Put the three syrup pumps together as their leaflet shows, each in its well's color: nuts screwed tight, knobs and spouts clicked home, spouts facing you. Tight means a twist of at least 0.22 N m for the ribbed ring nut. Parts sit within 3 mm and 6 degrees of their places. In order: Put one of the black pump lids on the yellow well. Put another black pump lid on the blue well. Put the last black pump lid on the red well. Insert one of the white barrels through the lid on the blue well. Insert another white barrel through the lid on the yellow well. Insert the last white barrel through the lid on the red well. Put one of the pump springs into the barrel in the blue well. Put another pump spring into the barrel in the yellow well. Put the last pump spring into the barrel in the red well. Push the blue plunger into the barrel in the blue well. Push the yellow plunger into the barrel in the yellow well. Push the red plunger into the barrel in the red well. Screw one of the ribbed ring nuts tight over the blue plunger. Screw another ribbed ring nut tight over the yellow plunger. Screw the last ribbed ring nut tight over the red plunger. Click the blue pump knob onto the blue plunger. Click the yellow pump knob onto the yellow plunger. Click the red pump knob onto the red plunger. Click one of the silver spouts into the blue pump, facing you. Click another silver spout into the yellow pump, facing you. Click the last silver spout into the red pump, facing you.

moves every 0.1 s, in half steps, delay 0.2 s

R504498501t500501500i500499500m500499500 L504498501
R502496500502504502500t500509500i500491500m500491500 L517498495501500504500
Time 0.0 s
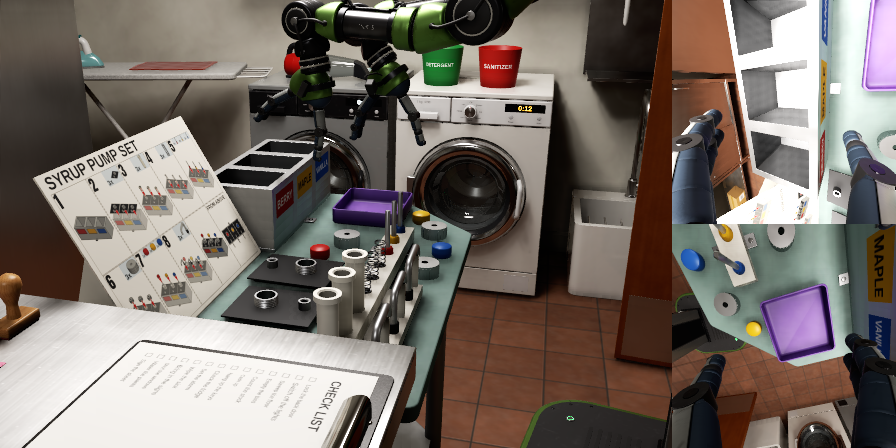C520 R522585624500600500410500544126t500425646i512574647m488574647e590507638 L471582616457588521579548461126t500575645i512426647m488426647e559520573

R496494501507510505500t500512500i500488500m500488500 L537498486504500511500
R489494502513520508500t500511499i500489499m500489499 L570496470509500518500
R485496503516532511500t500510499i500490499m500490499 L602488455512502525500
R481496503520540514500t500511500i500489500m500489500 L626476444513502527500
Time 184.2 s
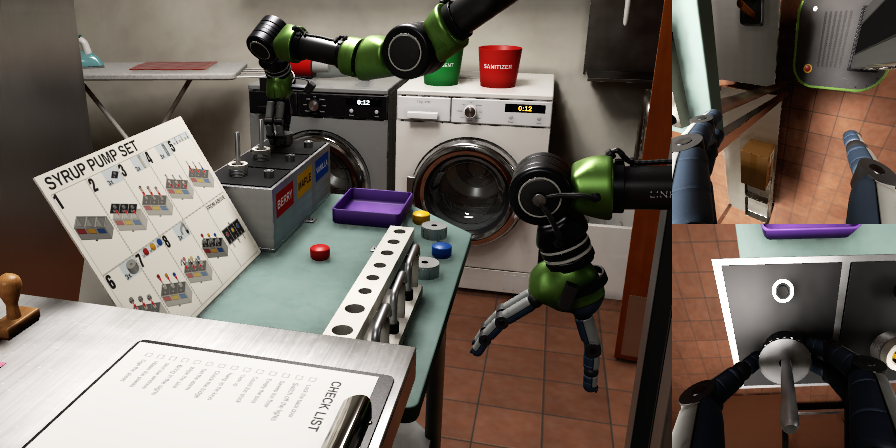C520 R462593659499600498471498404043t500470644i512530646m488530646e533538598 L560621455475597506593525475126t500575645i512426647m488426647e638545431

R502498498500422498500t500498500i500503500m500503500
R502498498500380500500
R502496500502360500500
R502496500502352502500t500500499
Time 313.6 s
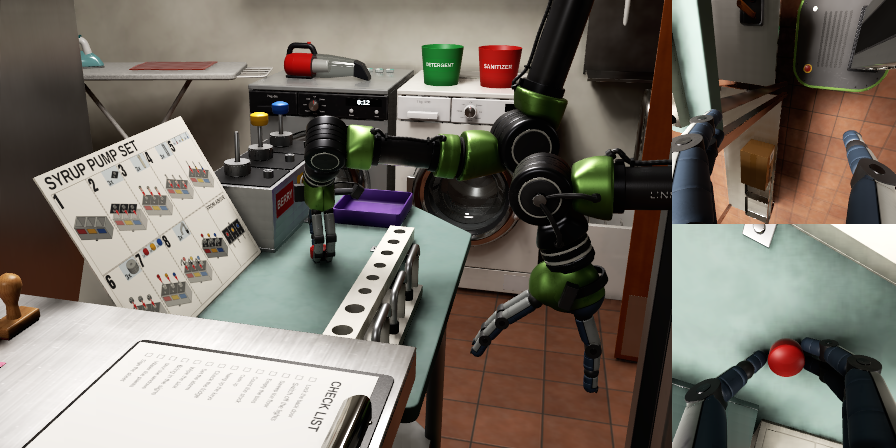C520 R487628570500600500524500403036t500473646i512526647m488526646e577573558 L560621455475597506593525475126t500575645i512426647m488426647e638545431

Rt500520492i500483495m500484495
R502496502t500515495i500485496m500486496
R500478502t500513496i500487497m500487497
R495454505t500512496m500488497
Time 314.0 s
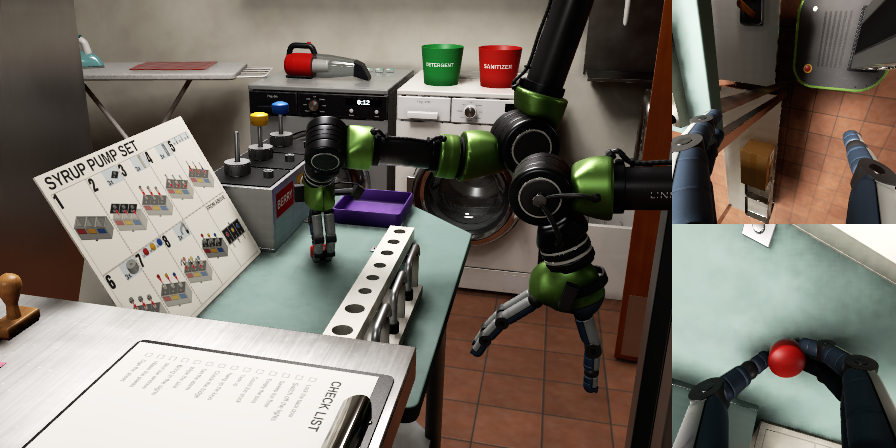C520 R487628570500600500524500403028t500478644i512524646m488524646e577573558 L560621455475597506593525475126t500575645i512426647m488426647e638545431

R485420514t500511497i500488497m500489497
R474394522500502500500t500509498i500491497m500492498
R462376530t500508498i500492498
R455368536t500507498i500493498m500493498
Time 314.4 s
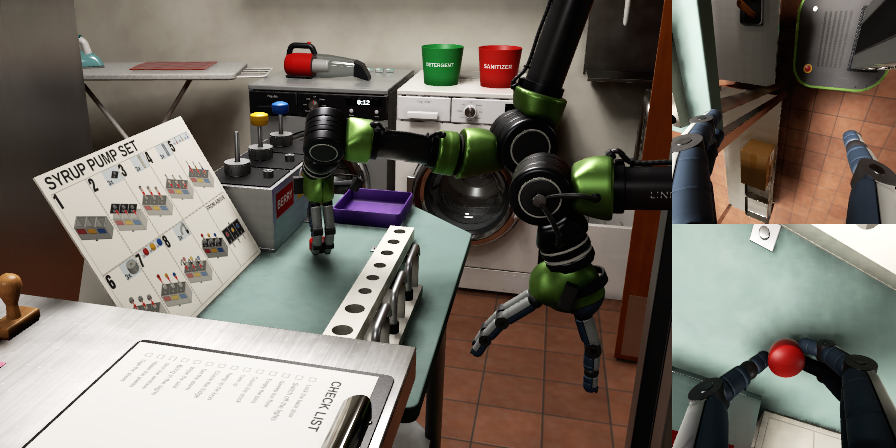C520 R486623571500600500524500403029t500477644i512524647m488524646e576573558 L560621455475597506593525475126t500575645i512426647m488426647e638545431

R450366540t500507498m500494498
R446368541t500506498i500494498
R441370544t500506499m500495499
R436372547t500507498
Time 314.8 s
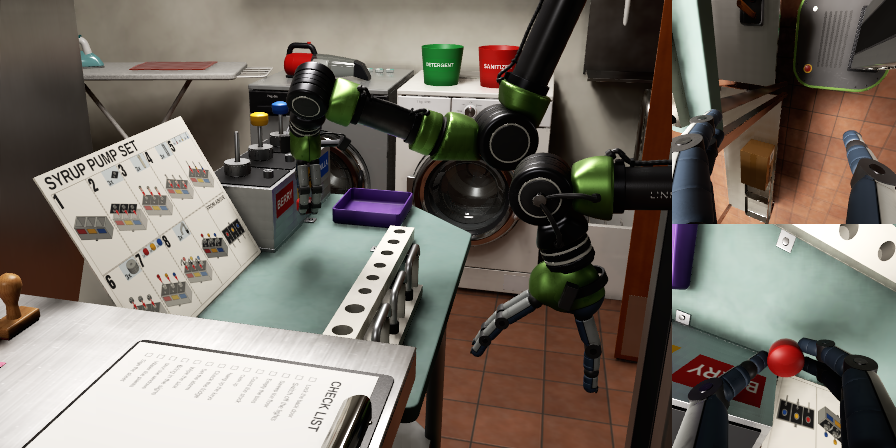C520 R479603576500600500523500403030t500477645i512523646m488524646e567570559 L560621455475597506593525475126t500575645i512426647m488426647e638545431

R430378550t500509498i500492498m500493499
R423386555m500493498
R414396560
R407410564t500508498i500493498m500494498
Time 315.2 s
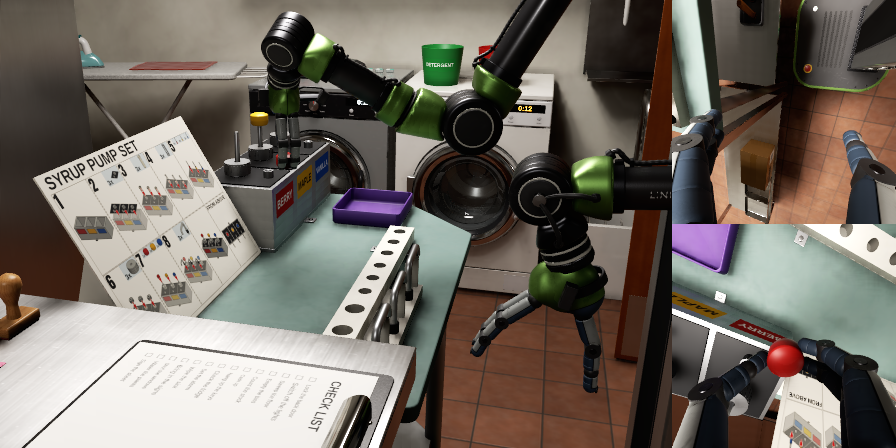C520 R469584583500600500523500403030t500476645i512523646m488524646e552564562 L560621455475597506593525475126t500575645i512426647m488426647e638545431

R405434566t500507499i500494499m500495499
R409460563t500506499i500495499
R430490548m500496499
R453512532500498502500t500504499i500496499m500497499
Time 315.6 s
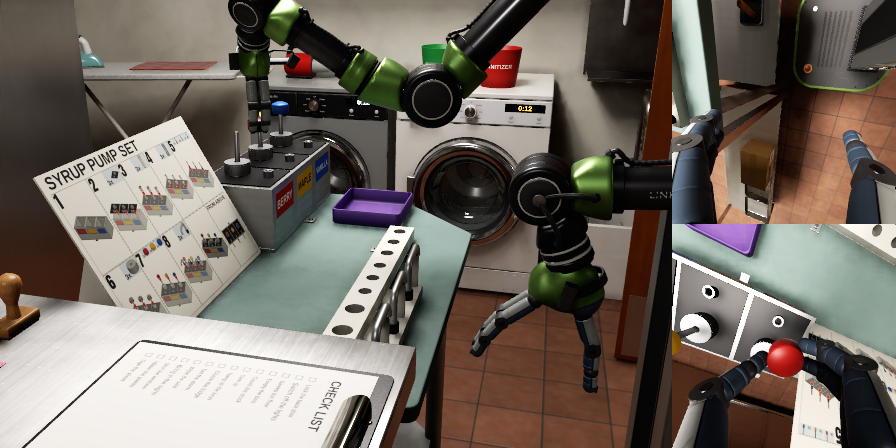C520 R455569593501600500523500403030t500476645i512523646m488523646e536552566 L560621455476597506593525475126t500575645i512426647m488426647e638545431

R477518516t500503499i500497499m500498499
Rt500502499i500498499
Rm500498500
Rt500504499i500496499m500497500
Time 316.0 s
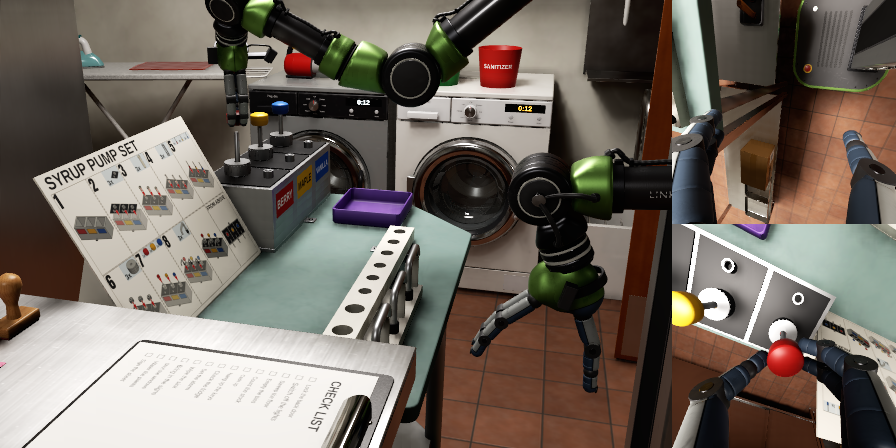C520 R446569599501600500524499403031t500476645i512524646m488524646e529545570 L560621455476597506594525475126t500575645i512426647m488426647e638545431

Rt500508498i500493499m500494499
Rt500512496i500491497m500491497
R502500500t500510497i500492498m500492498
R504506501t500508498m500493498
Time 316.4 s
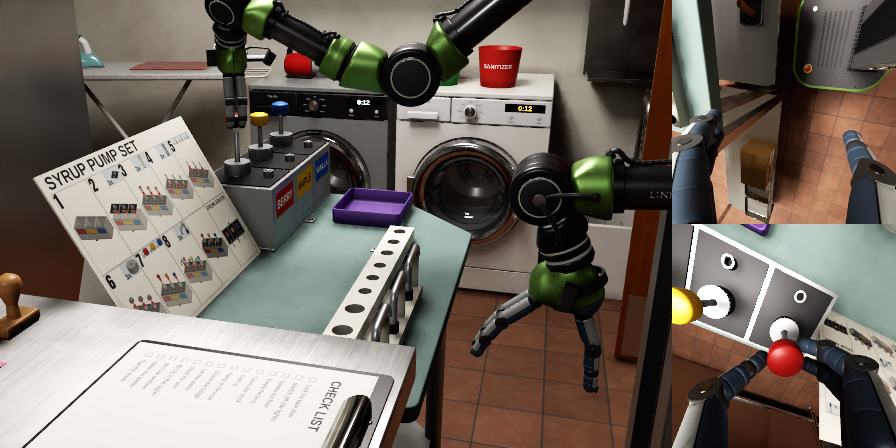C520 R445570599500600500524500403031t500476645i512524646m488524646e529545570 L560621455475597506593525475126t500575645i512426647m488426647e638545431

R506514501502500500500i500493498
R506520501m500494499
R504522501t500507499i500494499m500495499
R502522498
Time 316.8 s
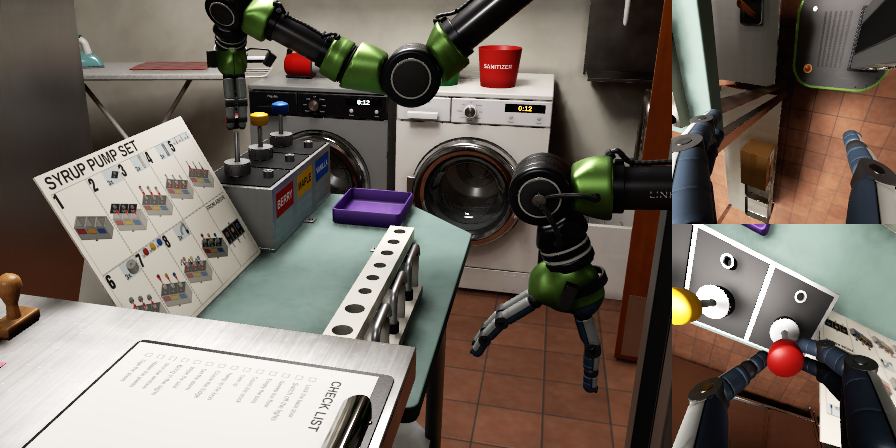C520 R445571599500600500524500403030t500476645i512523646m488523646e529545570 L560621455476597506593525475126t500575645i512426647m488426647e638545431

R502520498t500506499i500495499
R502514498t500504499i500496499m500496499
Rt500503499i500497499m500497499
Rm500498499
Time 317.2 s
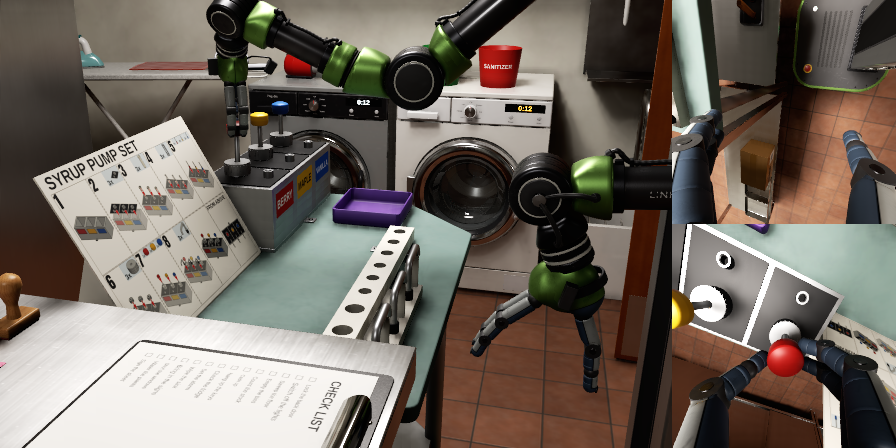C520 R446575599500600501524501403030t500476646i512523646m488524646e531547569 L560621455476597506593525475126t500575645i512426647m488426647e638545431

R502500500t500502500i500498500
Rm500499500
Rt500504499i500497499m500498500
Rt500503499i500498499
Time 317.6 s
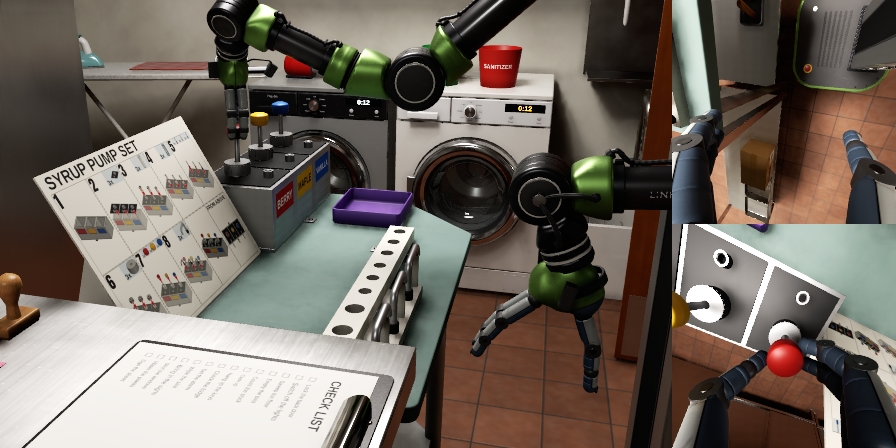C520 R446576599500600501524501403031t500475646i512524646m488524646e531547569 L560621455475597506593525475126t500575645i512426647m488426647e638545431

R502498500t500501500i500499500m500499500
Rt500499500i500501500m500501500
Rt500497500i500502500m500502500
Rt500496500i500504500m500503500
Ri500503500m500503500
Rm500501500
hold
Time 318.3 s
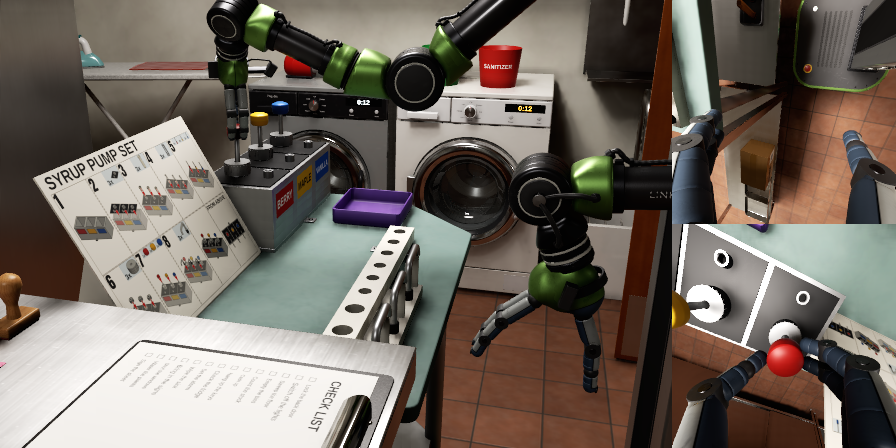C520 R446576599500600501524501403036t500473646i512526647m488526646e531547569 L560621455476597506593525475126t500575645i512426647m488426647e638545431

R502496500
R502490500m500501500
R502480500
R502470500
R500466500t500505500i500496500m500496500
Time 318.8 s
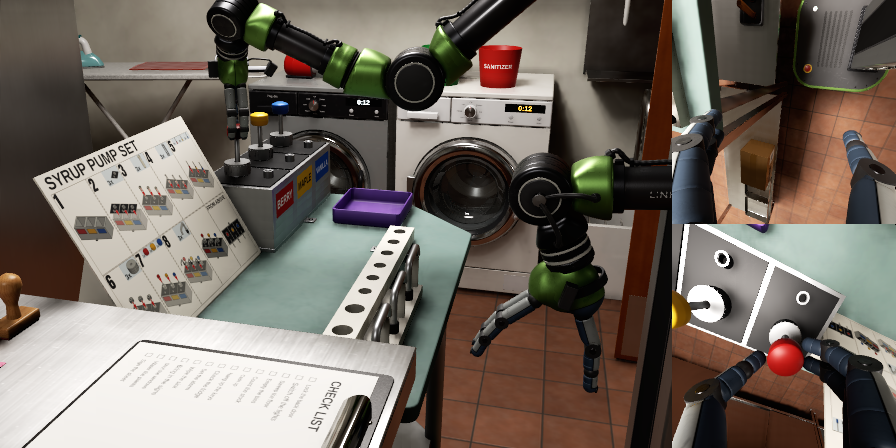C520 R446575599500600501524501403039t500471646i512528647m488528646e531547569 L560621455476597506593525475126t500575645i512426647m488426647e638545431

R500470500t500513500i500488500m500488500
R502478500i500488500
Rt500506500i500494500m500494500
Rt500503500i500499500m500495500
